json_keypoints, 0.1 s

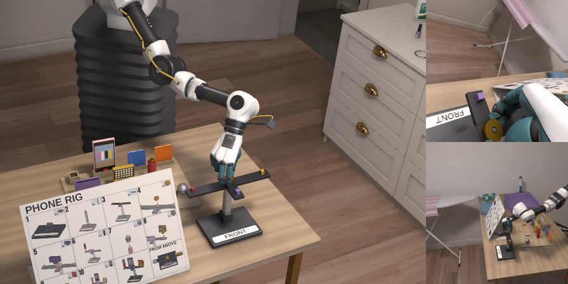R 475 -619 185, 0 0 -100, -20 -98 0, 24, tips 14 25 124, 24 65 125, 6 64 125, -10 42 56, -22 42 51. Base. Camera 660 -2099 1373, -13 80 -58, 98 20 5
{"arm": {"points": [474.6, -619.2, 304.9, 479.3, -597.0, 185.0, 470.5, -640.4, 184.8], "thumb": [14.1, 25.2, 124.4], "index": [23.7, 64.8, 124.9], "middle": [6.3, 64.1, 124.6], "ring": [-10.4, 42.4, 56.0], "little": [-21.8, 41.6, 51.3]}, "base": [0.0, 0.0, 0.000]}

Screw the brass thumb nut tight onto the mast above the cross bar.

{"arm": {"points": [474.6, -620.2, 305.5, 480.5, -606.2, 185.5, 469.1, -633.1, 185.4], "thumb": [17.3, 42.5, 120.0], "index": [22.4, 56.2, 123.3], "middle": [6.1, 58.4, 122.5], "ring": [-10.6, 42.6, 55.6], "little": [-21.4, 41.6, 51.3]}, "base": [0.1, -0.2, 0.000]}
